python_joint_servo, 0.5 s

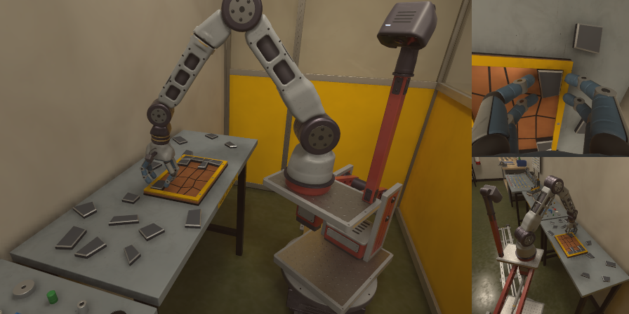R joints 40 31 115 -4 27 14, 700 -341 47, 7 -10 -99, 63 -77 12, 47, tips 18 -32 146, 18 31 146, -18 29 146, -18 -30 146. Torso joints 361. Base. Camera 1051 476 546, -59 -68 -43, -76 65 2
arm.servo_j([0.691, 0.540, 2.005, -0.062, 0.478, 0.247])
arm.gripper.move(0.047)
arm.move_thumb(0.018, -0.032, 0.146)
arm.move_index(0.018, 0.031, 0.146)
arm.move_middle(-0.018, 0.029, 0.146)
arm.move_ring(-0.018, -0.030, 0.146)
torso.move(0.361)
base.move(0.000, 0.000, 0.000)

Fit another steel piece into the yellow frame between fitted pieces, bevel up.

arm.servo_j([0.497, 0.527, 1.951, -0.072, 0.609, 0.733])
arm.gripper.move(0.060)
arm.move_thumb(0.018, -0.038, 0.146)
arm.move_index(0.018, 0.037, 0.147)
arm.move_middle(-0.018, 0.038, 0.147)
arm.move_ring(-0.018, -0.037, 0.147)
